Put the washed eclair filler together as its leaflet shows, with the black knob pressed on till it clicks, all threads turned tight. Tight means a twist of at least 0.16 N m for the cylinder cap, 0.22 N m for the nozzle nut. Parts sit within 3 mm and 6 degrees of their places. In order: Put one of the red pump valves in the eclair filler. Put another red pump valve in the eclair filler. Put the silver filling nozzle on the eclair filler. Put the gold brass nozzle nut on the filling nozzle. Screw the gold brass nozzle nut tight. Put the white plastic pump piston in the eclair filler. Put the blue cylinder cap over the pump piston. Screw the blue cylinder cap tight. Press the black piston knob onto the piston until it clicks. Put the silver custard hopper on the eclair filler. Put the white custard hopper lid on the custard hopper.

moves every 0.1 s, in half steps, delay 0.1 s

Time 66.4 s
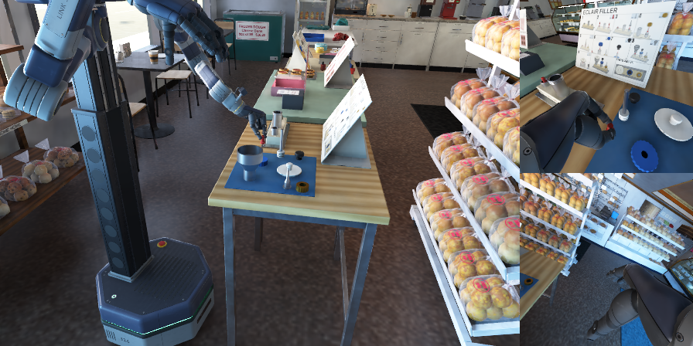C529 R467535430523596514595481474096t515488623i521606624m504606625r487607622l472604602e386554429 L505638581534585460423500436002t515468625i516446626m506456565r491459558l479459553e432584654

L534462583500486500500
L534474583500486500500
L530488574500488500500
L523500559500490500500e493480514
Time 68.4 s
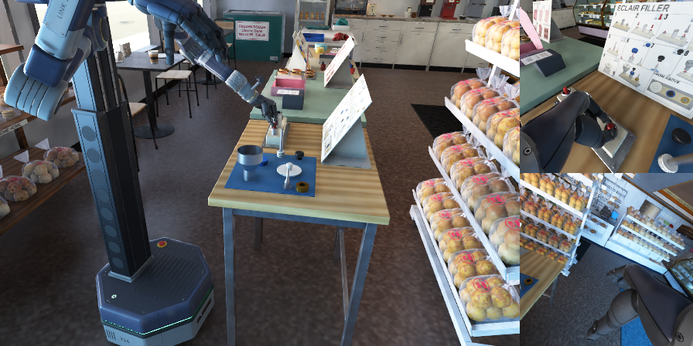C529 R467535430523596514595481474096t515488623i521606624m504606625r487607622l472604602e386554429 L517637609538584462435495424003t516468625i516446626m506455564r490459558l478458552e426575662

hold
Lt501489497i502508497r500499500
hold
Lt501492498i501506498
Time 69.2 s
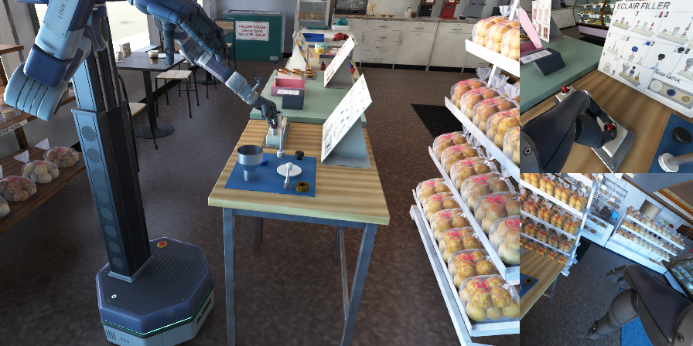C529 R467535430523596514595481474096t515488623i521606624m504606625r487607622l472604602e386554429 L517638609538584462435495424005t516470626i516445627m506455564r490458558l478458552e426576661

Lt500504500i500496500
L499494502t500510499i499484500m500501504r500500503l500501501
L497476501t500516499i499478499m500501507r500500504l501503503e512484508
L498456495502500501500t499515499i499479498m500501507r500501503l500501503
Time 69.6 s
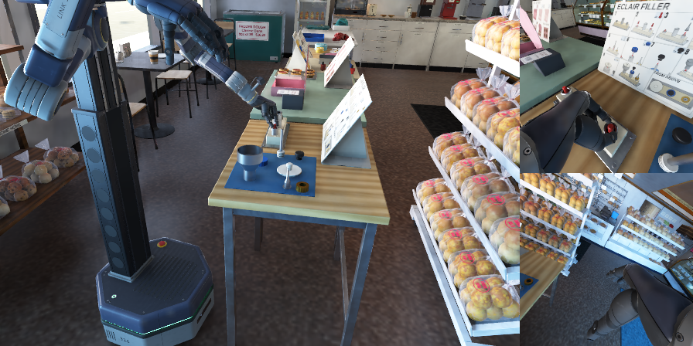C529 R467535430523596514595481474096t515488623i521606624m504606625r487607622l472604602e386554429 L517638609538584462435495424011t516474625i516441627m506455565r490459558l478459552e426575662

L502448474503502504500t500507499m500500505r500500502l500501502
L503452450504502505500t500501500m500500503r500500502l500500502
L505460424506502505500i500499500m500500502r500500502e574518470
L508466405508504506500r500500502l501500502e592526453
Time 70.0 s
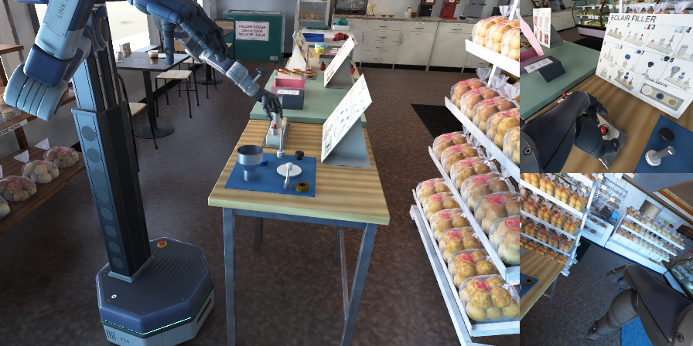C529 R467535431523596514595481474096t515488623i521606624m504606625r487607622l472604602e386554429 L518627601535586464435495425033t515487624i515420625m506456573r490459562l478461556e432573662

L511476395508504506500m500500501r500500502e598530436
L510484393508502506500r500500502l501500502e598528422
L507488394508502506500r500500502l500500502e592524412
L506492393508504506500e586518407
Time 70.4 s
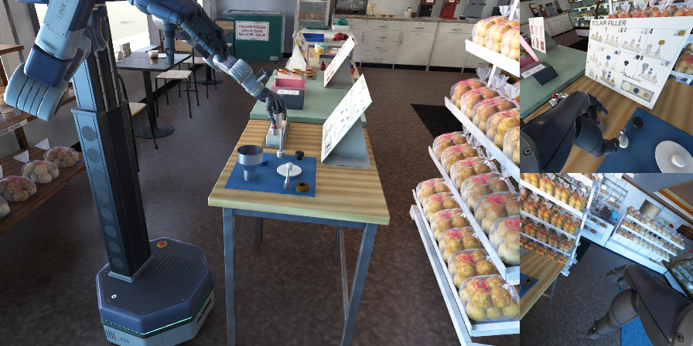C529 R467535430523596514595481474096t515488623i521606624m504606625r487607622l472604602e386554429 L520622579530590469433496426033t515486624i515421625m506456574r490459565l479461558e453579649

L507496391506504505500l500500501e580508402
L508500392506504505500e571500397
L508502392508504506500e562494392
L507506394508504506500e552488390
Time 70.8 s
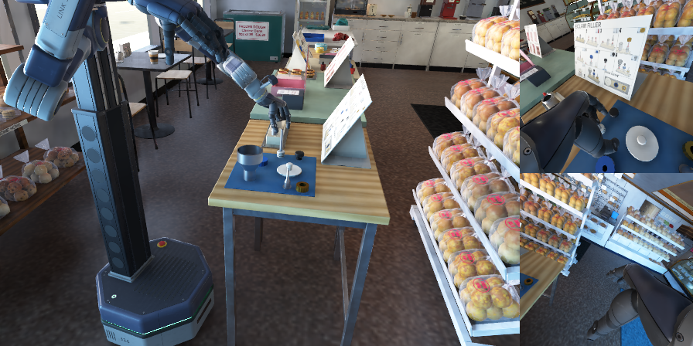C529 R467535430523596514595481474096t515488623i521606624m504606625r487607622l472604602e385554429 L521622555524593474431497427033t515486624i515421625m506456574r490459566l478461559e470581627

L507508394506504505500e543484390
L507512394506504505500e533480389
L507520395506504505500e522480388
L507526403507504504500e509480390
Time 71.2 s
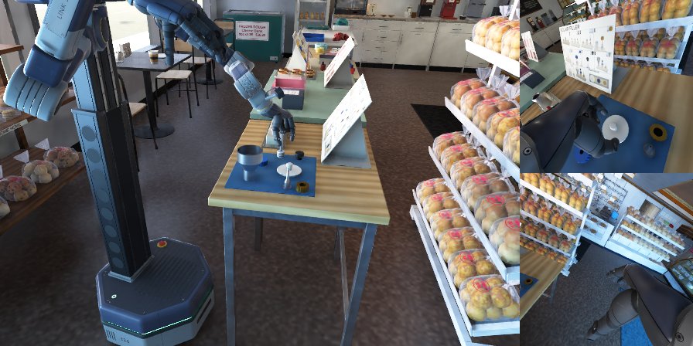C529 R467535430523596514595481474096t515488623i521606624m504606625r487607622l472604602e385554429 L523625532519596479430498429033t515486624i515421625m506456574r490459566l478461559e479578603

L505530420505504503500e499484405
L504532439504504505500
L501530467
L499524488502502501500
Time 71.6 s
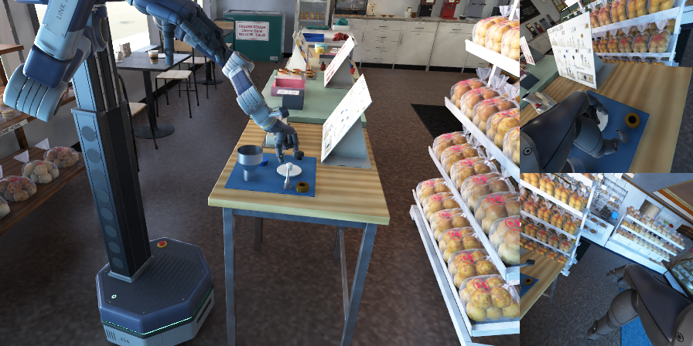C529 R467535430523596514595481474096t515488623i521606624m504606625r487607622l472604602e385554428 L524632515515597483428499430033t515486624i515421625m506456574r490459566l478461559e480574582

L500512500
hold
hold
hold
L499520502t500496500i500504500
